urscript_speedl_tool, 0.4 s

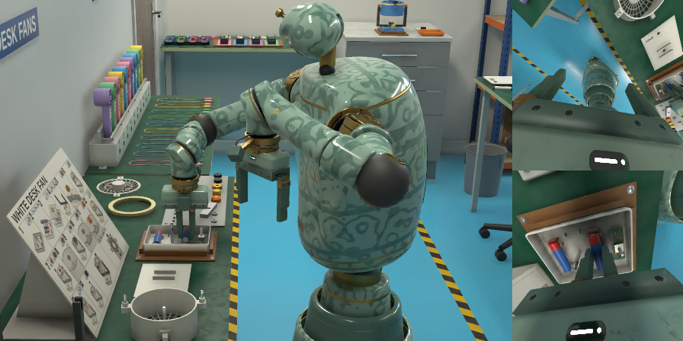R -167 775 1711, 0 100 -1, 100 0 1, 17. L 17 566 1383, 0 100 1, -64 -1 77, 110. Base. Camera 807, 0 33 94, 100 -1 0

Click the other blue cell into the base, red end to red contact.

speedl(in_tool([0.002, 0.001, 0.016, 0.00, 0.00, 0.00]), a=5) # right
rq_move(255) # right
speedl(in_tool([0.000, 0.000, 0.000, 0.00, 0.00, 0.00]), a=5) # left
rq_move(0) # left
set_base([0.000, 0.000, 0.000])
